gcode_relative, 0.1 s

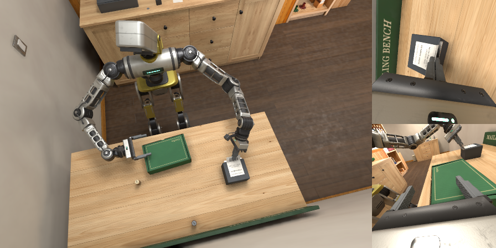R 461 -127 105, -8 99 -14, 100 8 -1, 104. L 643 320 101, 53 -32 -78, -82 3 -57, 0. Base. Camera 873 43 1132, -43 6 -90, 23 97 -4

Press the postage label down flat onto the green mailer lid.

T1 G91 G1 X4.9 Y0.8 Z3.1 A-0.7 B2.1 C-0.5 S104.8
T2 G91 G1 X-0.1 Y0.0 Z12.0 A0.0 B0.0 C0.0 S0.1
